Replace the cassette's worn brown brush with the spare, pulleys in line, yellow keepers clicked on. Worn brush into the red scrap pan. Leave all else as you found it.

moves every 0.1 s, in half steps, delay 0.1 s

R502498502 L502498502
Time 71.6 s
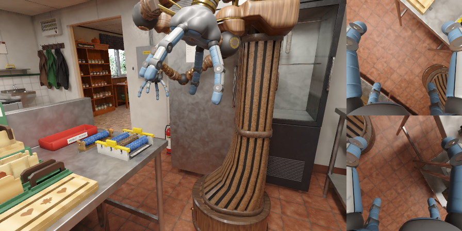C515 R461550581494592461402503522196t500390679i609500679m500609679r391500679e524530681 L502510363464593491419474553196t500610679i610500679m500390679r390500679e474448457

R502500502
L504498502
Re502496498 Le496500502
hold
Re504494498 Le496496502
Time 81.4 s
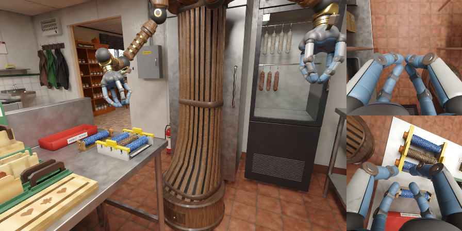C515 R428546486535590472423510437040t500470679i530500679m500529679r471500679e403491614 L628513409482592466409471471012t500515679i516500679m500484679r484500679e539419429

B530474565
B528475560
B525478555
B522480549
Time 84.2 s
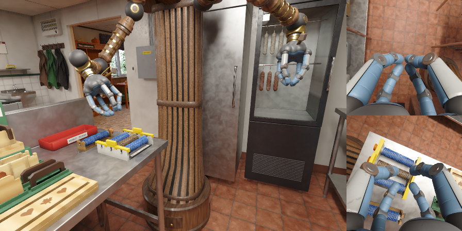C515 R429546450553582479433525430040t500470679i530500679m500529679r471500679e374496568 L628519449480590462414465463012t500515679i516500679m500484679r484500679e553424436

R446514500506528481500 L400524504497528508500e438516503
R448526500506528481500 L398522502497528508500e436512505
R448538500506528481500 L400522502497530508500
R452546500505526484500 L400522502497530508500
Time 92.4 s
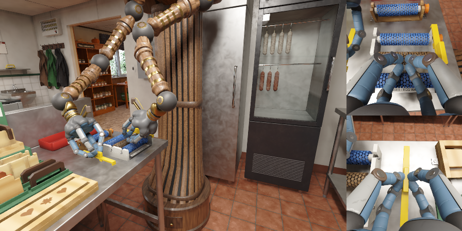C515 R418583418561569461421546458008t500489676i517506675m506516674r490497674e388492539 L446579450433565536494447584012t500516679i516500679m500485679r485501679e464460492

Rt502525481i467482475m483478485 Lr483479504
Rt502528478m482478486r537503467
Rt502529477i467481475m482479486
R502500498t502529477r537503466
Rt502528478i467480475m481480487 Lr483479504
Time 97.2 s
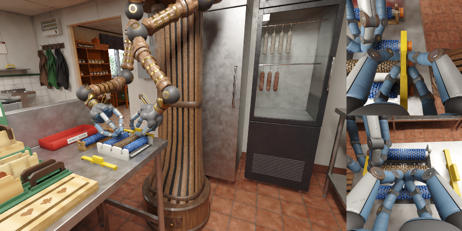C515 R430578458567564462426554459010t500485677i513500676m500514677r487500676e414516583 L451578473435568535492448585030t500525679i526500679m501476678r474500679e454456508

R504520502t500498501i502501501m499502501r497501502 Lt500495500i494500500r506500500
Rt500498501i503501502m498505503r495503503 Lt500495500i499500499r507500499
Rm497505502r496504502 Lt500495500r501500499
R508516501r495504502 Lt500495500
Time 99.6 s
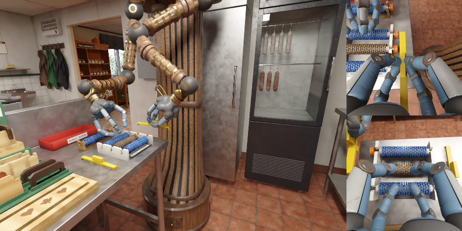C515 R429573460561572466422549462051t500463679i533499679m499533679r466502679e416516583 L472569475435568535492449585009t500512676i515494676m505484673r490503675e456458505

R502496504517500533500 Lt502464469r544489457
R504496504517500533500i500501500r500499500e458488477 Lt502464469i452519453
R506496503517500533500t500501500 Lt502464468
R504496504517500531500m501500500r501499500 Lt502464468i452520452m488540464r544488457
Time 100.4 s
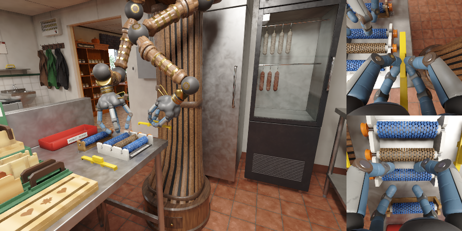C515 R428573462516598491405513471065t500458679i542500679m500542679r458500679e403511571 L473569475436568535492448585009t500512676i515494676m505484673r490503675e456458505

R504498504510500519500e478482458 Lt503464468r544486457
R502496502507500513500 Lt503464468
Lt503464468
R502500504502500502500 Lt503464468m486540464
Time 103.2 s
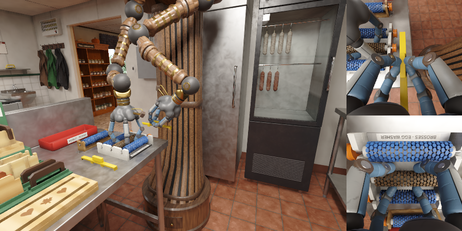C515 R440586456500600500404500472062t500459679i540501679m501541679r460499679e404506553 L473569475436568535492448585009t500512676i515494676m505484673r490503675e456458505

Rt500502499i498500499m499497498r504501498 Lt505463466
Rt500505497i493500497m500491496r510500496 Lt505463466m480541462
Rt500509496i487500495m500485494r515500494 Lt505463466
Rt500510496i486500495m500485495r515500494 Lt506463466
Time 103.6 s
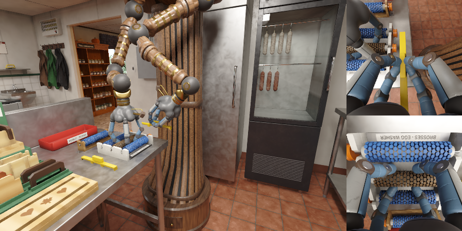C515 R440587456500600500404500472056t500462678i538500678m500538678r463500678e404506553 L473569475436568535492448585009t500512676i515494675m505484674r490503675e456458505

R500502504500498500500i487501495m501487495r513499495 Lt506463466
Rr512497496 Lt506463466m479541461
Ri489502495m503489496 Lt506463466
Ri489503495r511496496 Lt506463466
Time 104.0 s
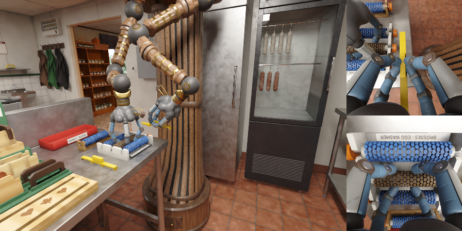C515 R440587456500600500404500472053t500463678i536499678m499536678r465501678e404506553 L473569475436568535492448585009t500512676i515494675m505484673r490503675e456458505

R500496504 Lt506463466
R500482504 Lt506463466
R500462502m504489495r511495495 Lt506463466m478541461
R500438502 Lt506463466
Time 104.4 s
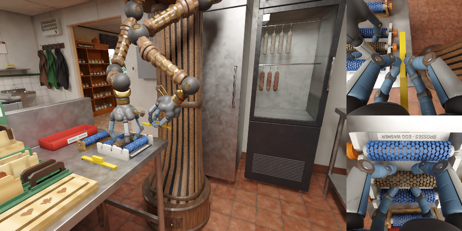C515 R440585456500600500404500471053t500463678i536499677m499536678r465501678e404506554 L473569475436568535492448585009t500512676i515494675m505484673r490503675e456458505

R487432509i489504496m505489496r512494495e482492499 Lt506463466
R457448520e475498518 Lt506463466
R428470530e475504536 Lt507463466
R409490540i488505495r511493495e478510550 Lt507463465
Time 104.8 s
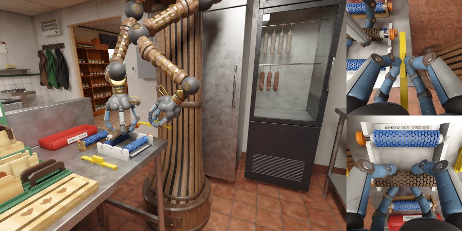C515 R434573458500600499404500471053t500463678i536499678m499536678r465501678e401506557 L473569475435568535492448585009t500512676i515494675m505484673r490503675e456458505

R401500544e480508554 Lt507463465
R399502544502502500500m506489495r511492495e480506550 Lt507463465
R401502542e480504546 Lt507463465
R401504542e479502542 Lt507463465
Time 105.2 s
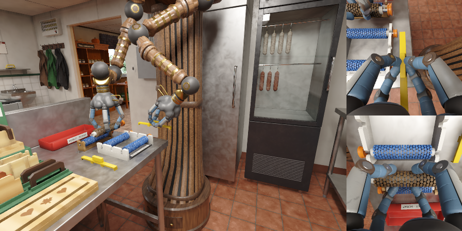C515 R412572467501600499404500472053t500463678i536499678m499536678r465501678e397509570 L473569475436568535492448585009t500512676i515494675m505484674r490503675e456458505

R401504542e479498540 Lt507463465
R401502544t500510496i488506495m507489496r511491496e477496536 Lt507463465
R401502544e473494532 Lt507463465
R401502542e470490529 Lt507463465
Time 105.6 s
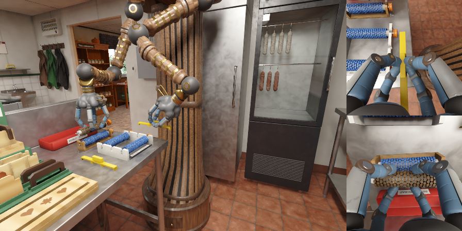C515 R389574477501600499404501472053t500463678i536499678m499536678r465501678e394509580 L473569475436568535492448585009t500512675i515494675m505484674r490503675e456458505

R401500542e468488527 Lt507463466
R403500542e468486525 Lt507463465
R405502540500502502500e468486523 Lt507463465
R413500537i487507495m508489496e467484519 Lt507463465r543480459
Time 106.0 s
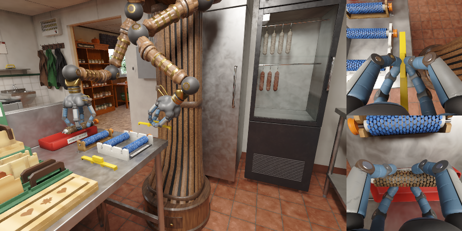C515 R367575486501600500404500472053t500463678i536499678m499536678r465501678e388508588 L473569475436568535492448585009t500512676i515494675m505484674r490503675e456458505

R430500532e471486512 Lt507463465
R452498522 Lt507462465
R475498514 Lt507463465
R491498507 Lt507463465
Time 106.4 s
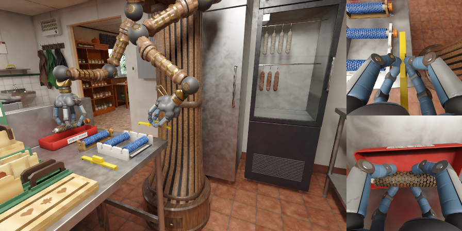C515 R353575491500600500404500473053t500463678i536500678m499536678r465501678e383505592 L473569475436568535492448585009t500512676i515494675m505484674r490503675e456458505

Lt507463465
Lt507463465
Lt507463465
Lt507463465
Lt507463465
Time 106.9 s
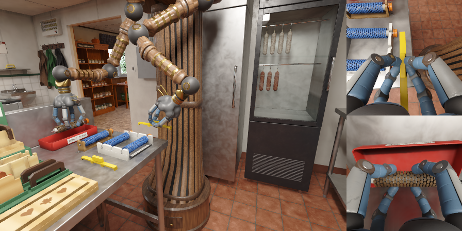C515 R352575492500600500404500473053t500463678i536500678m499536678r465501678e382505592 L473569475436568535492448585009t500512675i515494675m505484674r490503675e456458505

R504496502i488508495r511491495 Lt507463466
R504494502 Lt507463466
Lt507463466
Lt507463465i452522451
R502498502 Lt507463466
Lt507463466
R500506502500498500500 Lt508463466
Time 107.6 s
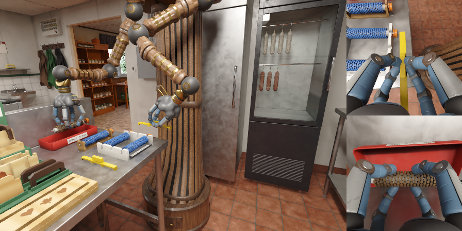C515 R352575492500600500404500473053t500463678i536500678m499536678r465501678e383505592 L473569475436568535492448585009t500512676i515494675m505484674r490503675e456458505

R500516504500494500500 Lt508463466
R500532504500492500500 Lt508463466
R500546502500494500500 Lt508463466
R502546502500496500500e497498490 Lt508463466
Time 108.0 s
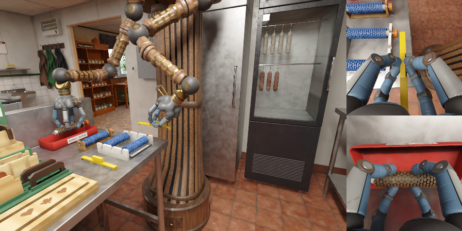C515 R351579492500600500405500469053t500463678i536500678m499536678r465501678e383505592 L473569475436568535492448585009t500512676i515494675m505484674r490503675e456458505

R502536502e495498492 Lt508463466
R502526502 Lt508463466
R502522504t500508497i490504496m504490496r510493496 Lt508463466
R502510502t500503499i496503499m503496499r504497499 Lt508463466
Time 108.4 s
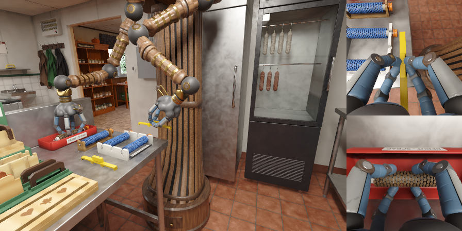C515 R351588492500600500405500468053t500463678i536500678m499536678r465501678e383505591 L473569475436568535492448585009t500512676i515494675m505484674r490503675e456458505

R502504502t500499500i501500500m500501500r499500500 Lt508463466
Rt500499500i501500500r499500500 Lt508463466
R502504502t500498500i502501500m501502500r498500500 Lt508463466
Rt500498500i502501500m501503500r497499500 Lt508463466
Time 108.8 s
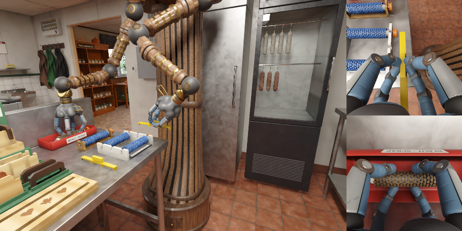C515 R351589492500600500405500468055t500462678i537498678m499536678r464501678e383506591 L473569475436568535492448585009t500512676i515494675m505484674r490503675e456458505

Ri502501500 Lt508463466
Rt500499500i502501500m501503501 L502498502t508463466
Ri501501500m500503501r497500501 Lt508463466
Rm500503501 Lt508463466
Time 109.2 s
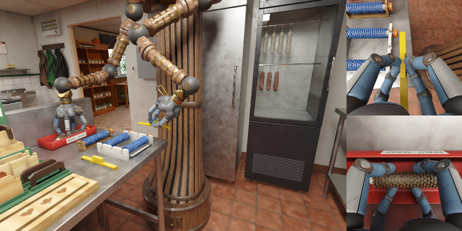C515 R351590492500600500405500468059t500459679i540499678m500538678r462501678e384506591 L473569475436568535492448585009t500512676i515494675m505484674r490503675e456458505

Rm500503500 Lt508463466
Rt500501500i499500500r498500500 Lt508463466
Lt508463466
Lt508463466
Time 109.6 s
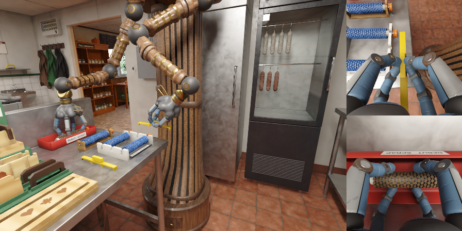C515 R351590492500600500405500468061t500460679i540500678m500540678r460501678e384506591 L473569475436568535492448585009t500512676i515494675m505484674r490503675e456458505

R502488502 Lt508463466
R502474502 Lt508463466
R504452502 Lt508463466
R506436501t500499500i501500500e484490501 Lt508463466
R532436493e492494497 Lt508463466
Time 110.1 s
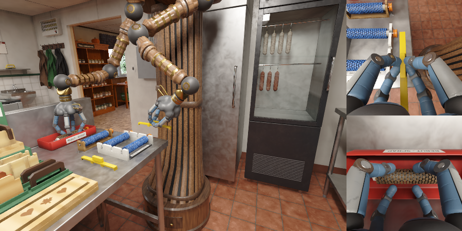C515 R351585492500600500405500468062t500460679i539500678m500541678r460501678e383506592 L473569475436568535492448585009t500512676i515494675m505484674r490503675e456458505

R563450483502502500500t500499500i502500500r499499500e507504487 Lt508463466
R586470477i502500501m500500501e520512480 Lt508463466
R598484474500502500500e528514478 Lt508463466
R592492474500502500500t500499500 Lt508463466
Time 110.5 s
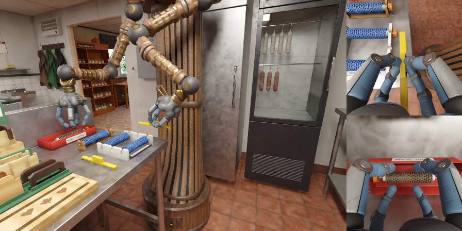C515 R363574489500600500405500469063t500459679i541500678m500541678r459500678e385507591 L473569475436568535492448585009t500512676i515494675m505484674r490503675e456458505

R581494479500502500500 Lt508463466
R559496487 Lt508463466
R541498491 Lt508463466
R520498496 Lt508463466
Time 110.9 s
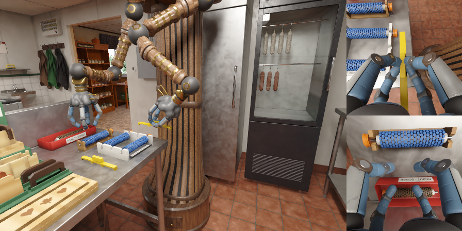C515 R380573484500600500405500470064t500458679i542500679m500541679r459500678e393510588 L473569475436568535492448585009t500512676i515494675m505484674r490503675e456458505

Lt508463466
R504498502 Lt508463466
Lt508463466
Lt508463466
R510500497 Lt508463466
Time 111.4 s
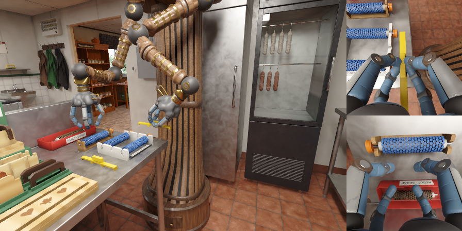C515 R382573483500600500405500470064t500458679i542500679m500541679r459500678e394510587 L473569475436568535492448585009t500512676i515494675m505484674r490503675e456458505

R517504491e493496487 Lt508463466
R531512483e494496478 Lt508463466
R542518474 Lt508463466
R550528470500498500500 Lt508463466
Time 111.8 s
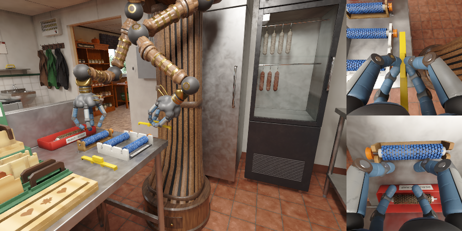C515 R387575480500600500405500470064t500458679i542500679m500541679r459500678e393510585 L473569475436568535492448585009t500512676i515494675m505484674r490503675e456458505

R552536470 Lt508463466
R537546481 Lt508463466
R516552495e503500490 Lt508463466
R504544502498498500500 Lt508463466
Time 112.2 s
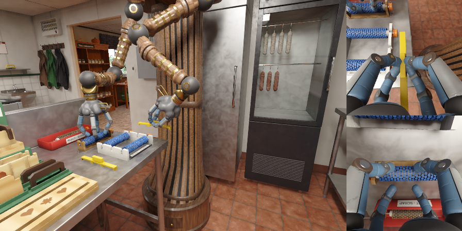C515 R395584475500600501405501469064t500458679i542500679m500541679r459500678e396510579 L473569475436568535492448585009t500512676i515494675m505484674r490503675e456458505

R500528502 Lt508463466
R502512502 Lt508463465
R502502502 Lt508463465
Lt508463466
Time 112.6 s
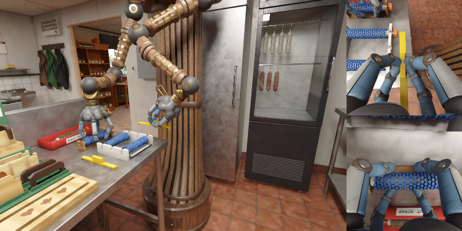C515 R395590475500600500405500468064t500458679i542500679m500541679r459500678e396510579 L473569475436568535492448585009t500512676i515494675m505484674r490503675e456458505

Rt500501501i498500500m500498500 Lt508463466
Rt500504501i495500500m500495500r504500501 Lt508463466
R502500502t500505500i495500500m500495500 Lt508463465r543480458
Rt500506500i498500500m500494500r505500501 Lt508463465
R502498502t500501500i500501500m500494500r506500500 Lt508463466
